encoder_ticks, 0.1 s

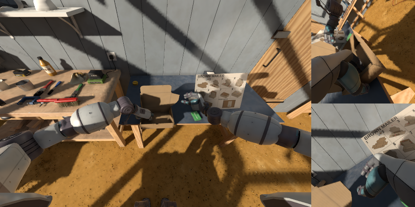R joints 56 64 -78 107 143 25 -2, 702 -229 936, 47 78 -41, 87 -49 7, 40, tips 21 27 153, 30 88 154, 6 88 154. L joints 55 46 -67 110 56 -51 -37, 594 90 830, 34 12 -93, -5 99 11, 49, tips 21 -23 153, 30 -93 154, 6 -93 155. Torso joints 541. Base. Head 0 49. Camera 139 0 1517, 66 0 -75, 0 -100 0
2689,2775,1163,3265,3677,2337,2029,40,21,27,153,30,88,154,6,88,154,2671,2573,1286,3296,2685,1463,1623,49,21,-23,153,30,-93,154,6,-93,155,541,0,0,2048,2047,2601

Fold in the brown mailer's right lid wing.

2715,2729,1153,3235,3709,2358,1998,41,21,27,153,30,88,154,5,89,154,2670,2564,1278,3287,2665,1452,1630,57,21,-23,153,32,-109,155,6,-92,154,540,0,0,2048,2048,2601
